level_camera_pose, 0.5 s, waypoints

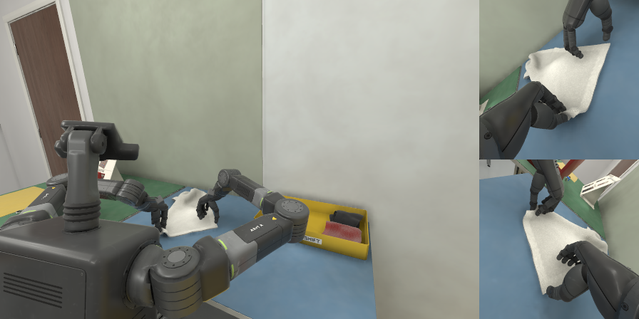R -147 489 833, -1 100 1, -88 -1 48, 60, tips 15 9 124, 21 84 126, 4 84 125, -13 85 122, -28 87 109. L -331 494 783, -1 100 -1, -34 -1 -94, 3, tips 16 -35 126, 22 -52 126, 4 -53 126, -12 -48 122, -27 -49 109. Base. Camera 523, -1 27 96, 100 3 0
R463622458499600501412499548060t500500500i500500500m500500500r500500500l500500500 L417624446499600499466499406003t500500500i500500500m500500500r500500500l500500500 B500500500

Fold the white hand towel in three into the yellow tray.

R463627458499600501412499548060 L420623446499600499466499406000t501478493i498512496m500506497
